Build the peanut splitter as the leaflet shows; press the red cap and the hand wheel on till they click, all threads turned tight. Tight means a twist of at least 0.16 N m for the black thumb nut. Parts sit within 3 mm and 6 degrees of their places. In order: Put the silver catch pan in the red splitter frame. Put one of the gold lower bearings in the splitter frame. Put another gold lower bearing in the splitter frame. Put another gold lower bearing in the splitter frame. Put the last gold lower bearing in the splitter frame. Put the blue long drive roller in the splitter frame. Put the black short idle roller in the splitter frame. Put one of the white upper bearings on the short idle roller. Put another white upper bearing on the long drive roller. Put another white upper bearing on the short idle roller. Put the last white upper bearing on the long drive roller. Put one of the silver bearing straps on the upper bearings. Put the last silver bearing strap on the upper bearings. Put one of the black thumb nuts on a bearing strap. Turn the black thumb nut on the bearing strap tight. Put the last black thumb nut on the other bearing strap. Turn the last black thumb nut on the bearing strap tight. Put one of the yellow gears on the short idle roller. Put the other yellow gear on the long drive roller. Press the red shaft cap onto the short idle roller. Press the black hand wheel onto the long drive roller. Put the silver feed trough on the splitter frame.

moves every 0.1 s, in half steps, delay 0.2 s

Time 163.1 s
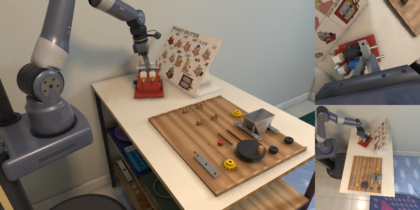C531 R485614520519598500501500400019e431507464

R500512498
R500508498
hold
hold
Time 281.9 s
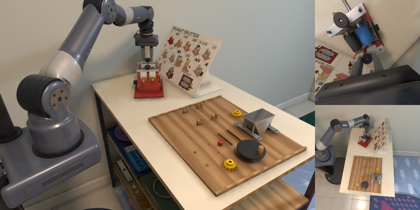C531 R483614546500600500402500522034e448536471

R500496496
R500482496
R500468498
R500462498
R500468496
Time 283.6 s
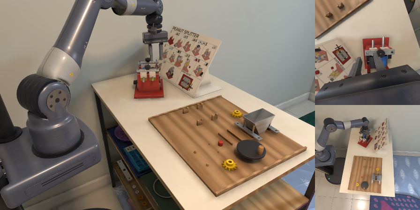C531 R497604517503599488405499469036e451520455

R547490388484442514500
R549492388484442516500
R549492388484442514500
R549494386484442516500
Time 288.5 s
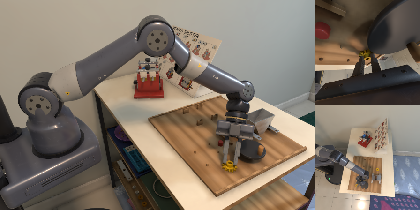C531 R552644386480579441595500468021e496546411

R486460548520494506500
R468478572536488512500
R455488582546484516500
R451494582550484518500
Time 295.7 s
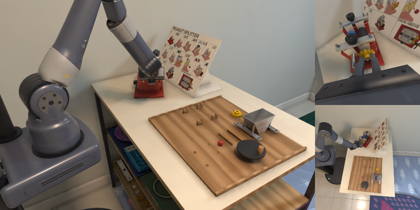C531 R489626511499563578600500501021e459513438

hold
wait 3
R500498498500500500513
hold
hold
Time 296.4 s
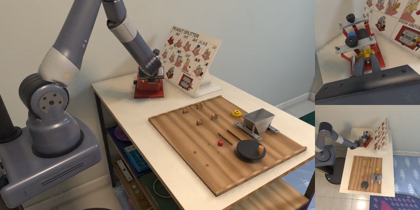C531 R489626512499563578600500502021e459514439

hold
R500492490
R500480474
R498470462
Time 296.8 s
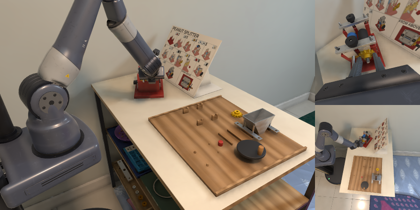C531 R489626512499563578600500502034e459514439

R498468458
R500476466
R500488484
R498496496
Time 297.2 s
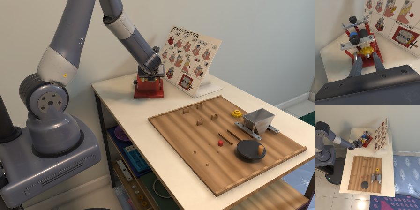C531 R489620505499563578600500501034e456509433

hold
hold
R528506484488486488503
R560514470478472476500
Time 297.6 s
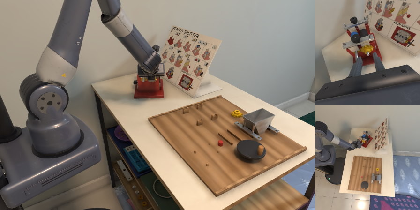C531 R489618504499563578600500501034e455508431

R584518459472464468500
R592520451466462462500
R592520451466462462500
R582518457470466464500
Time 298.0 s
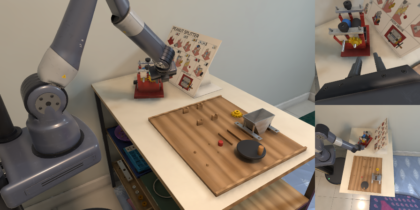C531 R503622497496575566595483525037e460510430

R564514466476476472500
R546508474482482480500
R552508472480480478500
R568512464474474470500
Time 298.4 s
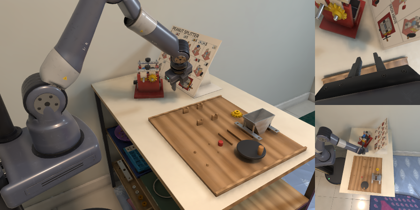C531 R520625489502587549581470550037e465514429

R586516457468468464500
R600516451464464458500
R606516449460462456500
R606514449460464456500
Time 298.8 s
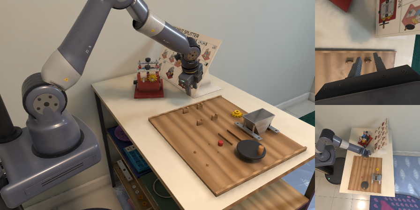C531 R537628481515594532559466573037e470518430

R606512449460464456500
R606510451458464456500
R606510451458464456500
R602512455460468458500
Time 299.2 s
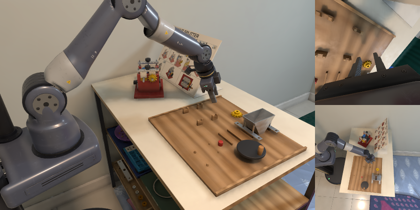C531 R560632470539591512525477594037e476525432

R580518468472478470500
R556524482484486482500
R530516490
hold
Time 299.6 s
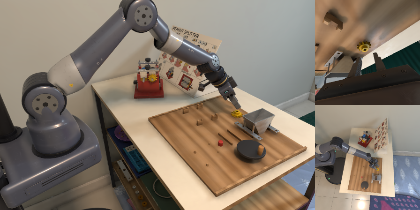C531 R580636462560580501501498600037e484534433

R498498500500500498500
hold
hold
hold
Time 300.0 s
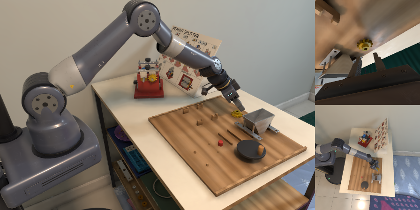C531 R583637461562579501499500600037e486538433

R494512500
R490526502
R492530502
R496524500
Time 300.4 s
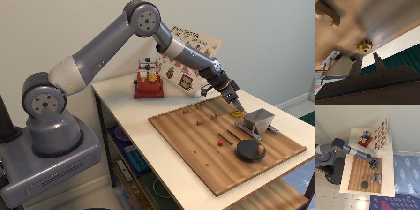C531 R582639462562579501499500600037e486538433

R498514498
hold
hold
R498498498500500502463
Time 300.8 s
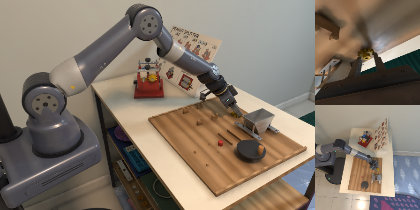C531 R582644462562579501499500600037e487541434

hold
hold
hold
hold
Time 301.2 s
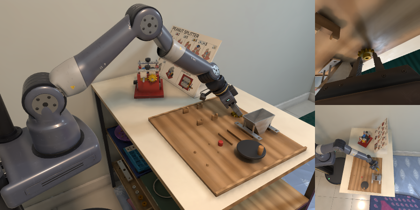C531 R581644462561579501499500600033e487541434

hold
R498498500500500498510
R498498500500500498509
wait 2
R500492498500500500494
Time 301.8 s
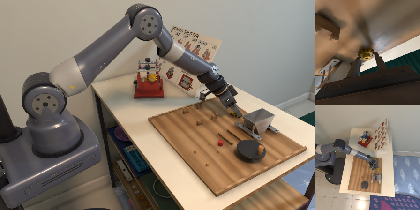C531 R581644462562579501499500600042e487541434

R500480498
R498472498
R498470500
R498478500
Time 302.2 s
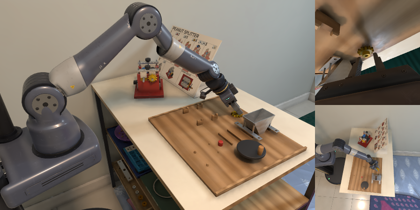C531 R582641462562579501499500600036e487540434

R498488498
R498496498
hold
hold
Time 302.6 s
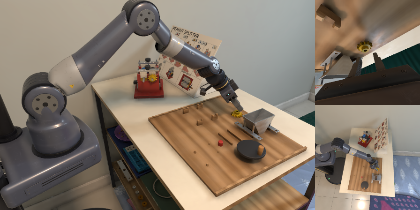C531 R581638462562579501499500600036e485537433

hold
R498510498500508500500
R500524498500514500500
R500528498500512500500
R498522498
R498510500
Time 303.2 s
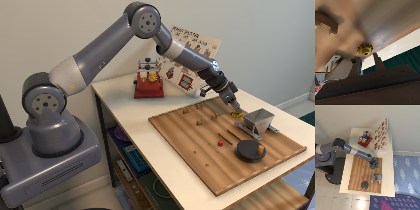C531 R582641462561579497505500600036e486540435

R498502500
hold
hold
R498498498500500500464
hold
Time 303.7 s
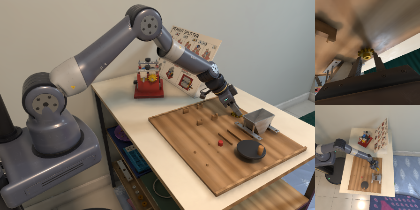C531 R581644462561579496506500600036e487542435

hold
hold
hold
hold
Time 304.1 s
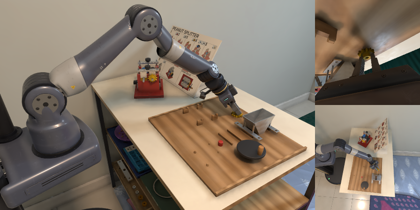C531 R581644462561579496506500600021e487542435

R490474500
R474448502502500502500
R444436506506506508500
R418444511512512516500
R404466519520520528500
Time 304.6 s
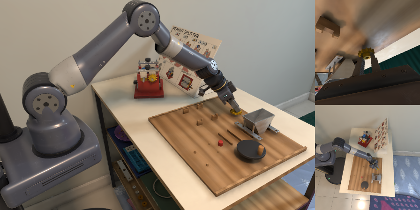C531 R579638462561579496506500600020e484537435

R396490527528528540500
R396500533534532546500
R396498533534532546500
R394496533534534546500
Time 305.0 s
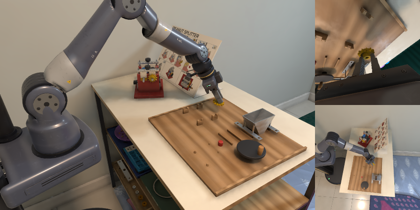C531 R559631466544590500523488597020e475524434

R394496533534534546500
R396494533534534546500
R396492535536536546500
R398490535536538544500
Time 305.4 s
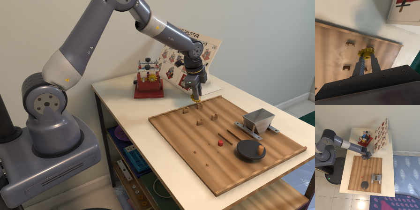C531 R537630473515598516552479583020e470519431

R400490535534538542500
R400488535534538542500
R402488535534540540500
R402488535534542538500
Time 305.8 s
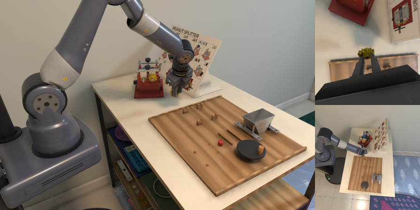C531 R514629481491591540579482558020e466514429

R402488537534544536500
R406486535532546534500
R414490535530544532500
R438502536522532522500
